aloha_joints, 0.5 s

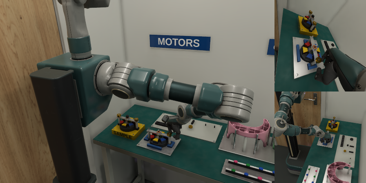R joints 37 83 -77 122 62 -24 -1, 365 -230 59, 0 1 -100, 69 73 1, 12, tips 18 28 106, 17 67 108, 7 44 74, -10 41 66, -21 39 59. Torso joints 770. Base. Camera -541 -541 737, 80 44 -41, 46 -89 -7
[0.642, 1.449, -1.341, 2.133, 1.086, -0.411, -0.025, 0.13, 0.018, 0.028, 0.106, 0.017, 0.067, 0.108, 0.007, 0.044, 0.074, -0.010, 0.041, 0.066, -0.021, 0.039, 0.059, 0.770, 0.000, 0.000, 0.000]

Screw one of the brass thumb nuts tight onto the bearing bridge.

[0.648, 1.397, -1.323, 2.130, 1.032, -0.460, 0.038, 0.10, 0.018, 0.028, 0.106, 0.018, 0.063, 0.107, 0.007, 0.044, 0.073, -0.010, 0.041, 0.066, -0.022, 0.040, 0.058, 0.770, 0.000, 0.000, -0.001]
